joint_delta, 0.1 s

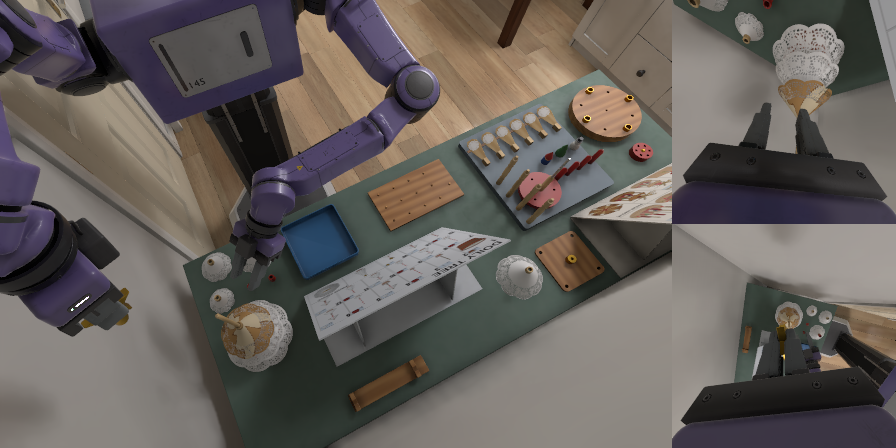R joints 143 -2 15 42 23 -122 -66, 600 -204 588, 9 -18 -98, -88 -47 0, 10. L joints 68 22 94 103 -116 -58 47, 496 -121 223, 39 -59 -71, 84 55 0, 36. Torso joints 816. Camera 768 14 973, -38 10 -92, 39 92 -6

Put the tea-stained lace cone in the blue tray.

R499500500498502497501490 L528422520400488450586500
